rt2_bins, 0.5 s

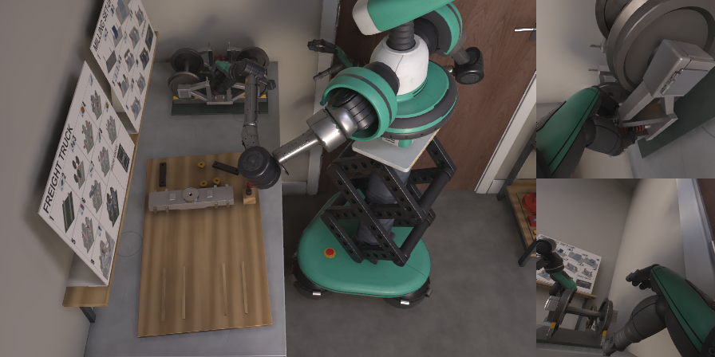R 363 -97 91, 70 69 -15, 29 -9 95, 96, tips 15 -12 123, 21 106 124, 4 106 125, -13 107 122, -28 104 102. L 553 202 91, 47 43 -77, -69 73 -2, 3, tips 17 -34 124, 16 -59 126, 7 -45 63, -10 -43 56, -22 -41 51. Base. Camera -365 1139 1299, 37 -48 -79, -80 -60 -1

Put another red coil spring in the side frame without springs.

0 128 128 128 128 128 128 0 128 128 128 128 128 128 128 128 128 128 128 128 128 128 128 128 128 118 128 128 128 255 128 128 128 128 128 128 128 128 128 128 128 128 128 128 128 128 128 128
